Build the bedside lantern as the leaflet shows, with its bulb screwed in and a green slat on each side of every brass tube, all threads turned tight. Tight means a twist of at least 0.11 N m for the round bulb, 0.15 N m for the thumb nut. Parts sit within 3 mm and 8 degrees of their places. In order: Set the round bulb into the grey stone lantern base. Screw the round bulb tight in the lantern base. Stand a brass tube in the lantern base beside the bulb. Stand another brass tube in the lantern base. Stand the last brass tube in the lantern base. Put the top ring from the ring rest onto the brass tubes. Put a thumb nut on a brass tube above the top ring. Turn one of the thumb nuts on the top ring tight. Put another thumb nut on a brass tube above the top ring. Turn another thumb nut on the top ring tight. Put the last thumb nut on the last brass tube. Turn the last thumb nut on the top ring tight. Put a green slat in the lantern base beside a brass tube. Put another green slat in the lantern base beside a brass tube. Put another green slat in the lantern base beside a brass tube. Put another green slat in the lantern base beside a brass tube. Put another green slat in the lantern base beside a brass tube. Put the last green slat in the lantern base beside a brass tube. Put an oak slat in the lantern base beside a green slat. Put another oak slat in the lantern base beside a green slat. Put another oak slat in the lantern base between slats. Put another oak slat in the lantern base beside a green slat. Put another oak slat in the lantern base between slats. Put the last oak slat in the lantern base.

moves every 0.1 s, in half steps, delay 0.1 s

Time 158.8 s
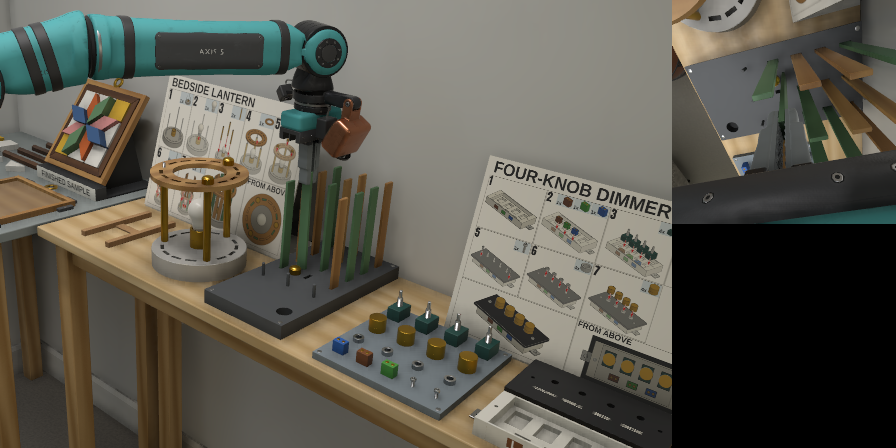C521 R494606568499600500563500578005

hold
R486496486
R475496472
R466496461
R463494458499500498500
R466498458
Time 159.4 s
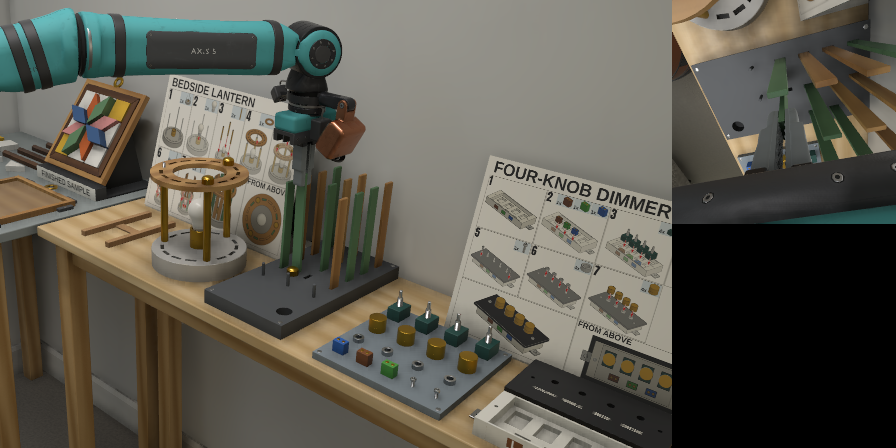C521 R490606564499600501563500578005

R466496458
R466496458
R465496459
R470496465
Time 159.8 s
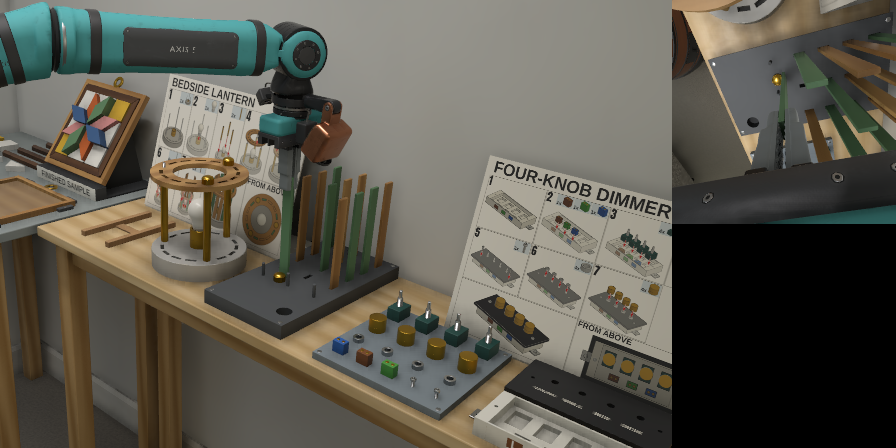C521 R484605556500600500563500578005

R475496472
R477496475
R481494479
R492476493
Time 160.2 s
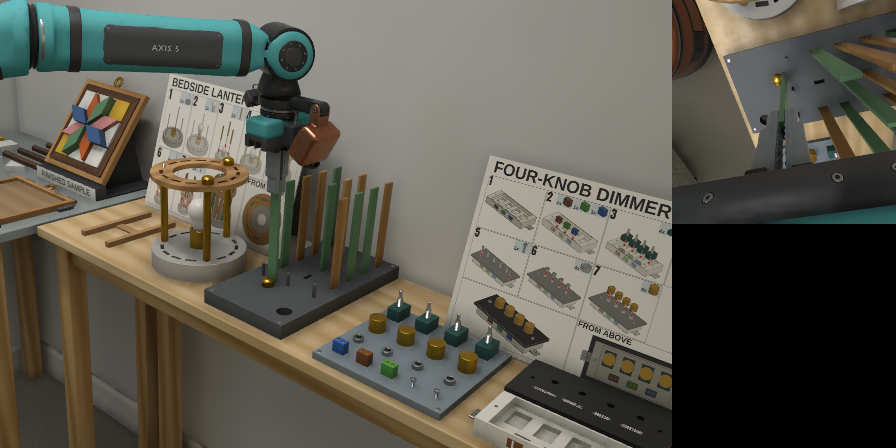C521 R480606551500600500563500578005

R506462508500498500500
R515464516500484500500
R516478513500470500500
R513488510500460500500
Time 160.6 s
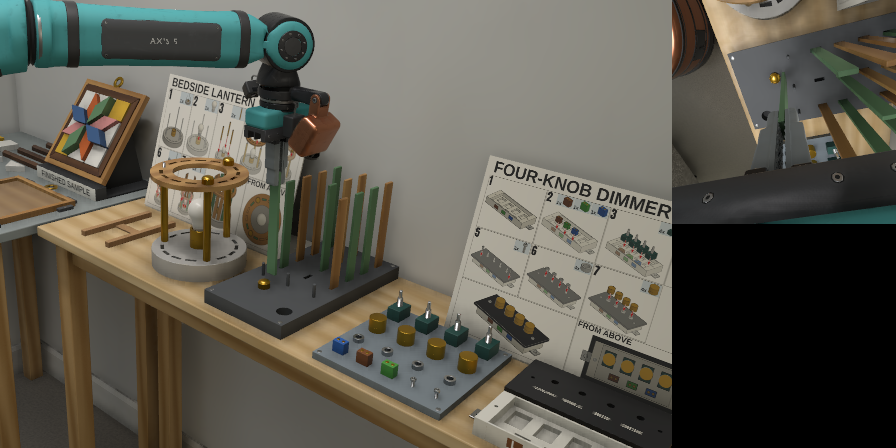C521 R481601553500600500559500581005

R513494508500456500500
R512496509500456500500
R513496507502456499500
R512496508502456499500
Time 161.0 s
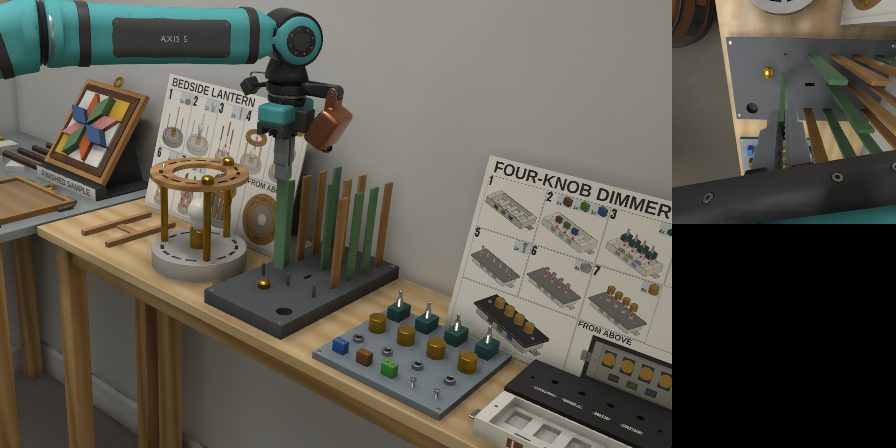C521 R484600554500600500535501594005

R513496506502454499500
R515498509500454500500
R514498508500454500500
R513498509500456500500
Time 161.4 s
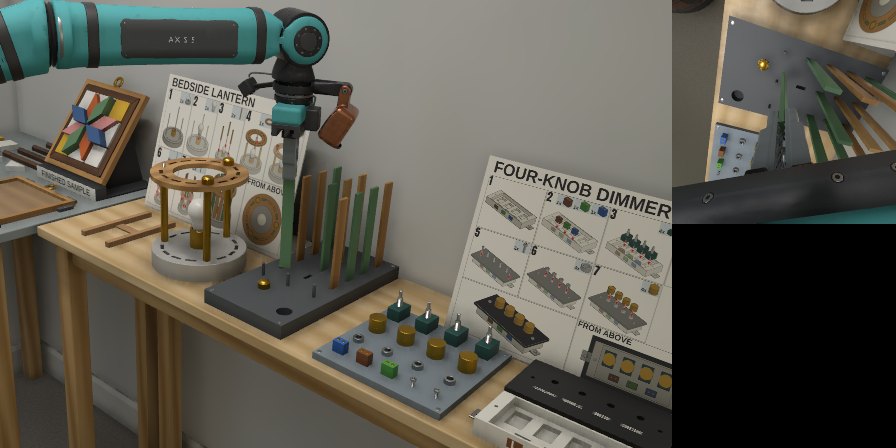C521 R487600556500600500508500600005

R512498507500456498500
R514498508500456498500
R513498507500454498500
R513498508500454500500
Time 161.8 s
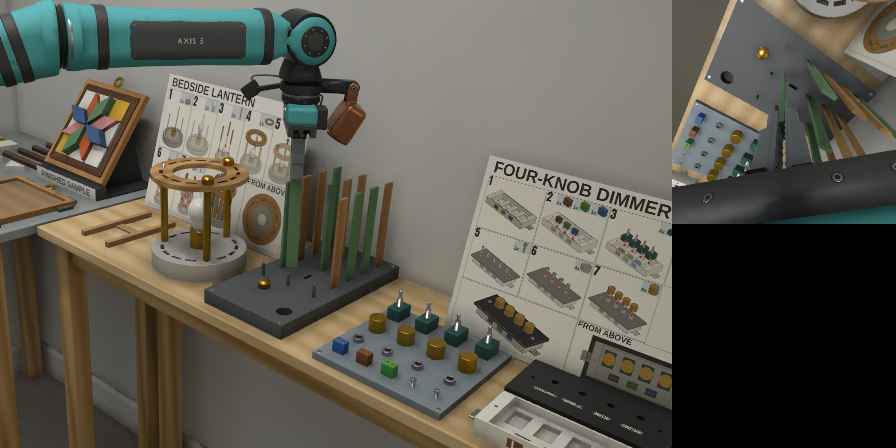C521 R490600557500600500480500598005

R513498507500456500500
R514500509500456500500
R514500508500456500500
R514500509500454500500
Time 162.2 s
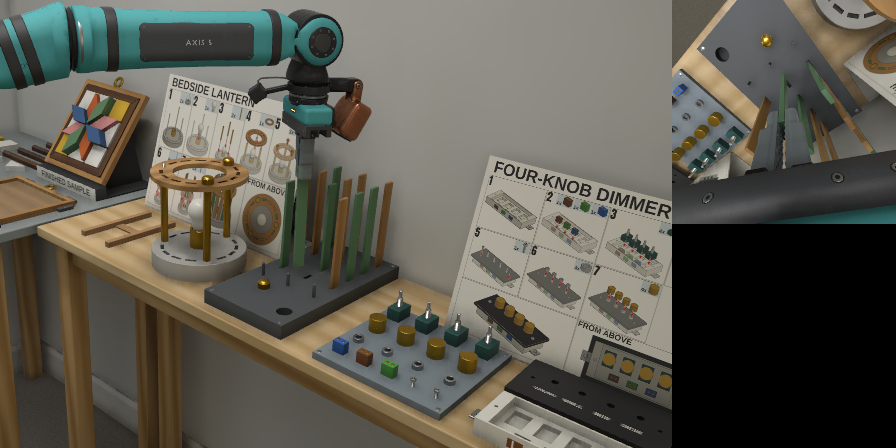C521 R493600559500600500454500589005

R512500507500454500500
R512502508500456500500
R512506507500458500500
R506514505500468500500
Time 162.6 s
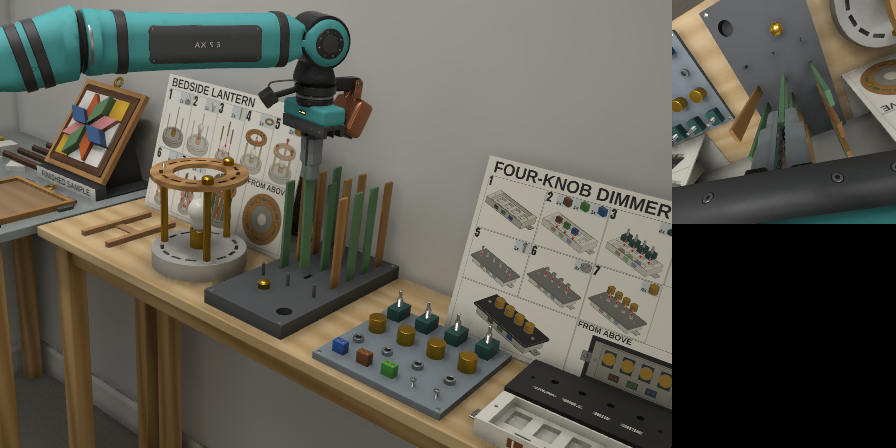C521 R495601560500600500431500573005

R503520503500478500500
hold
R497506500
R496500498502498499500
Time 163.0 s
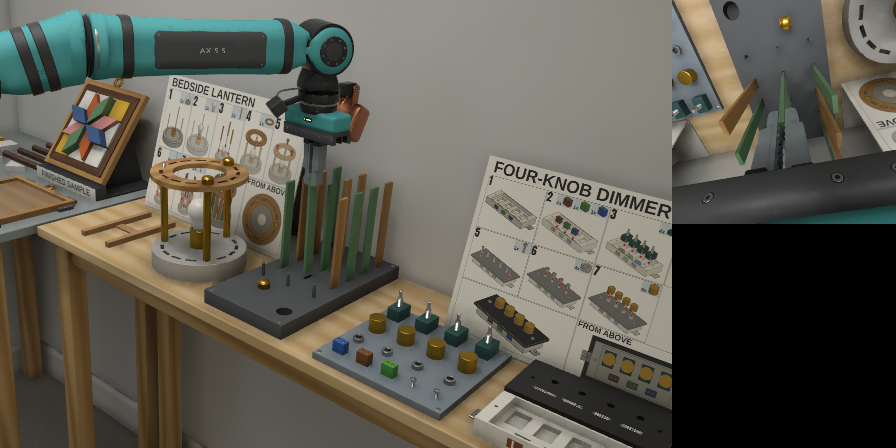C521 R496604561500600499423500563005

hold
hold
R499500498
R499506498
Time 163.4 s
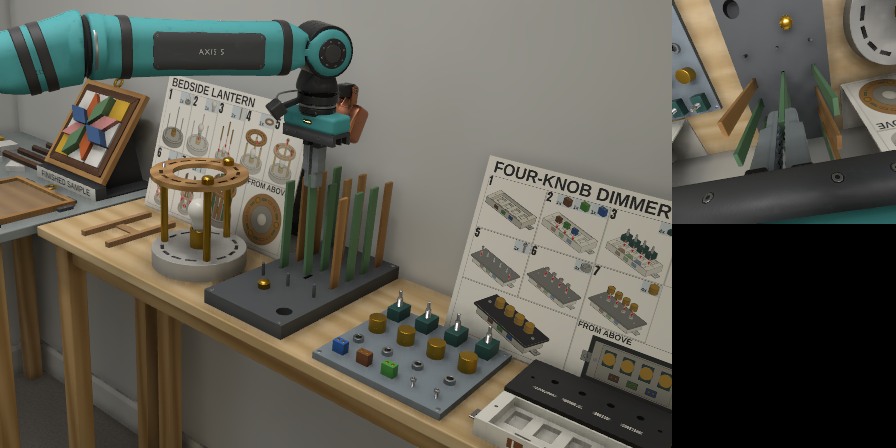C521 R496605561500600500422500563005

R497512500
R497514500
R497510500
hold
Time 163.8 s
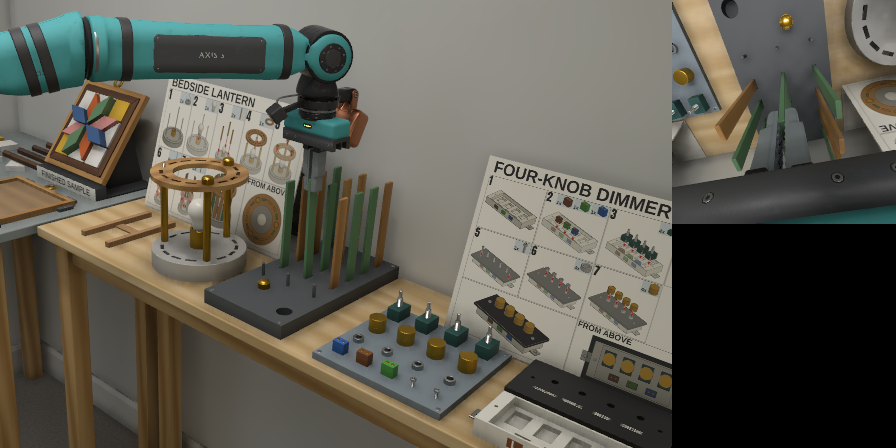C521 R496607561500600500422500563005

hold
hold
R497504500
R497512500
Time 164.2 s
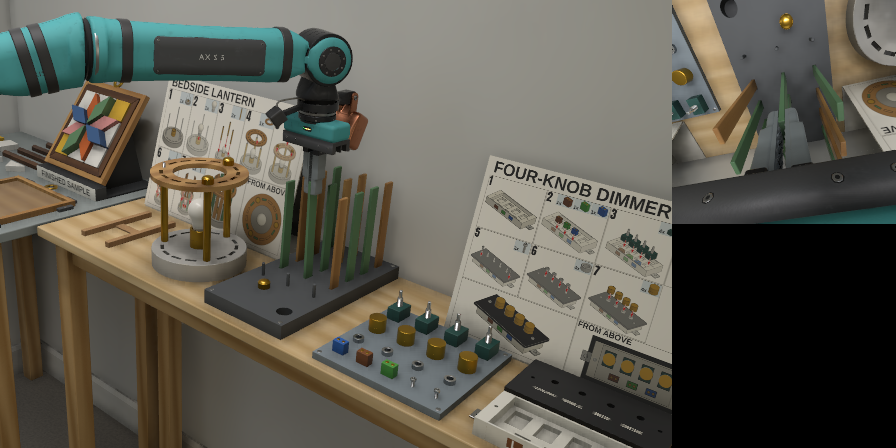C521 R496608561500600500422500563005

R497518500
R497518500
hold
hold
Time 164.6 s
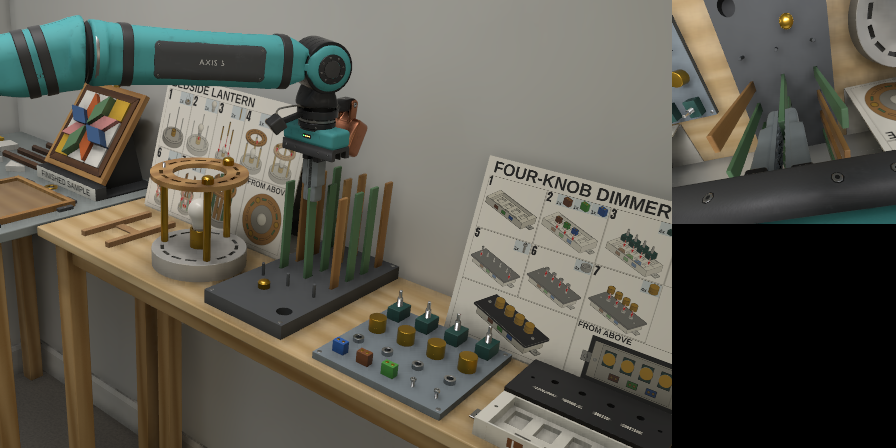C521 R496611561500600500422500563005

hold
R499498498500500500527
hold
hold
hold
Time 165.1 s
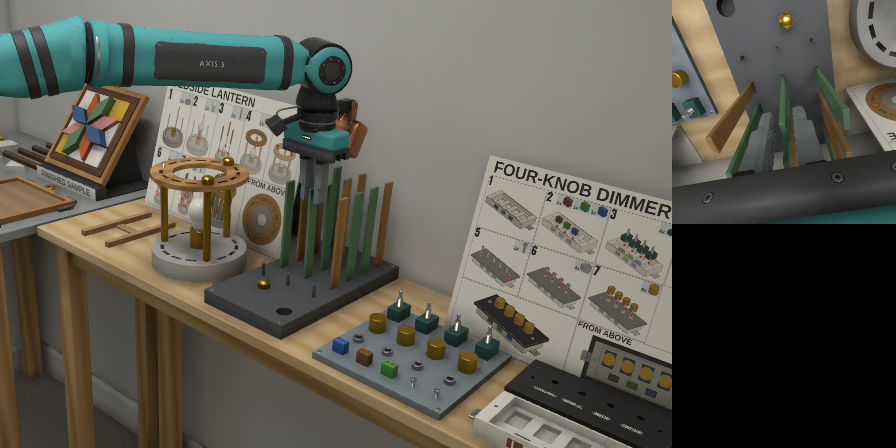C521 R496612561500600500422500563032

R496492498
R497470500
R492448496
R466450476
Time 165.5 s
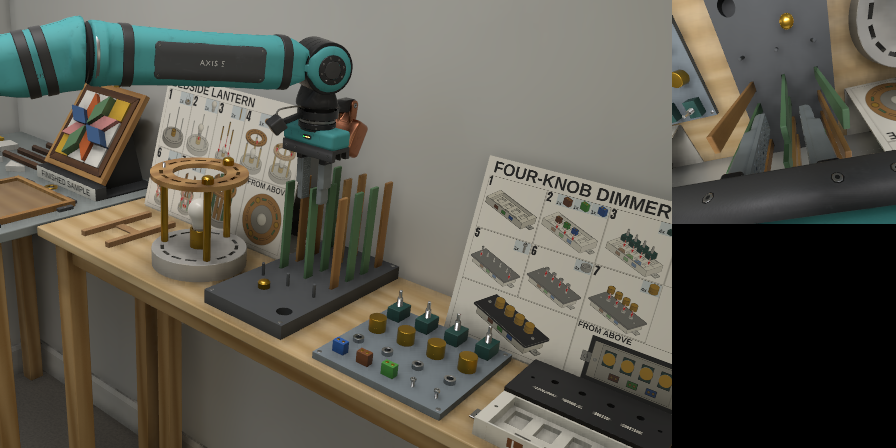C521 R496609561500600500422500563032

R436468456500498500500
R435490455500486500500
R454506468500470500504
R474516482498458501500
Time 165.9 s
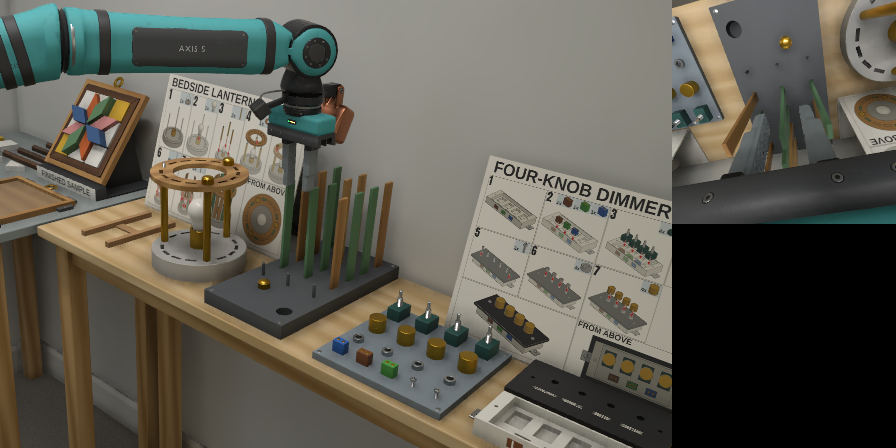C521 R487604555500600500419500559032

R483516490498454501500
R485512490500454500500
R487512491500454500500
R485512491500454500500
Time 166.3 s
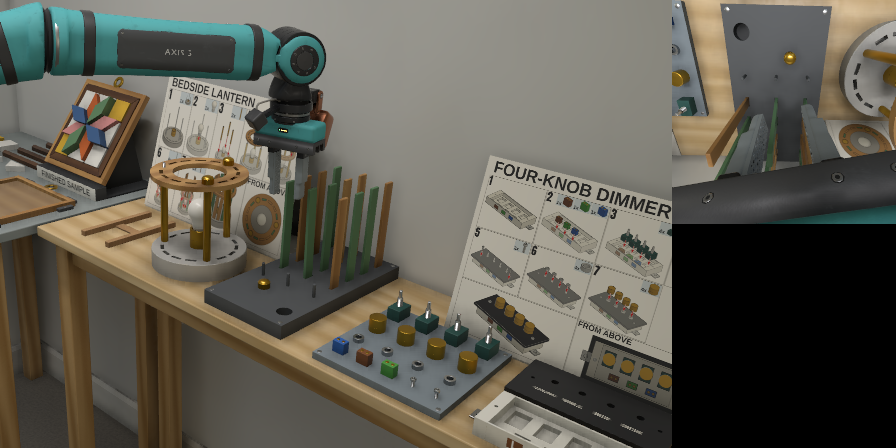C521 R485608553500600500406500535036

R487514492500452500500
R488514493500452500500
R488514492500454500500
R489516493500454500500
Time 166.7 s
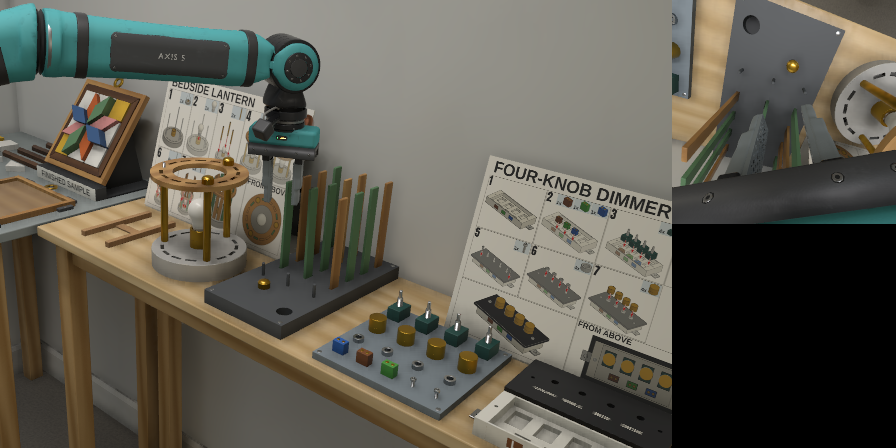C521 R483610551500600500400500506036

R488516494500454500500
R488516493500452500500
R489516495500454500500
R491516494500454500500
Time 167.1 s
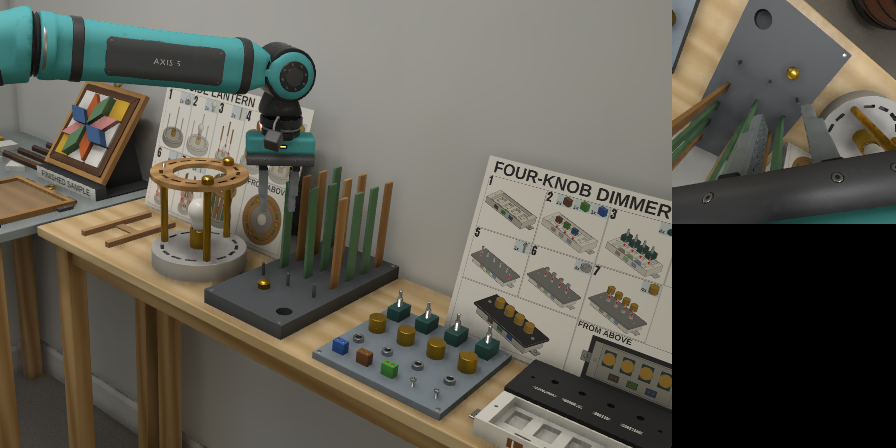C521 R481614550500600499403500477036

R491514494500454500500
R491516495500452500500
R492516494500452500500
R493516496500454500500
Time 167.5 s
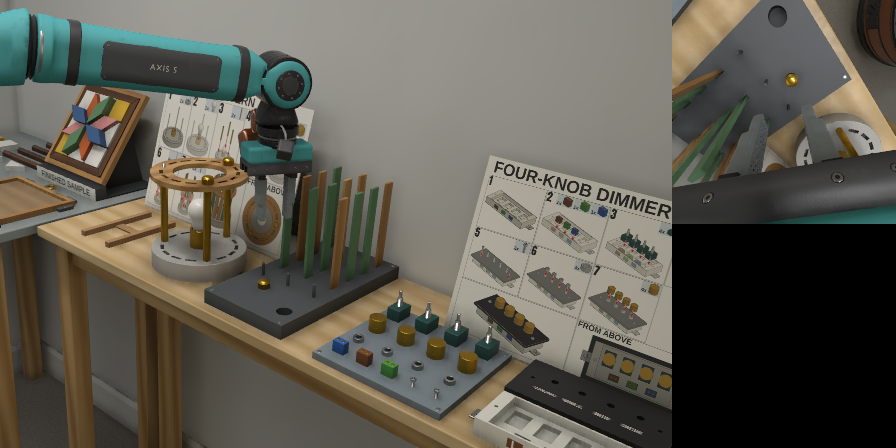C521 R480617549500600500413500450036

R493518496500454500500
R492518497500454500500
R493518496500454500500
R493516496500454500500
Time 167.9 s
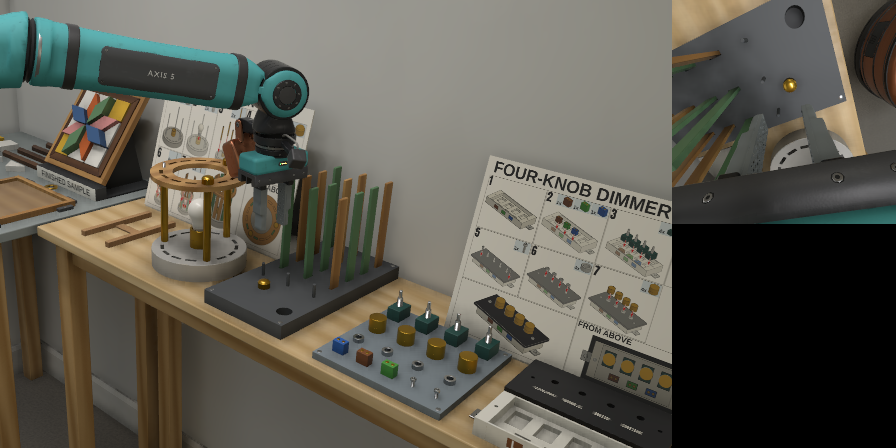C521 R479621549500600500431500428036

R493518495500454500500
R493518498500452500500
R493520497500454500500
R494528497500456500500
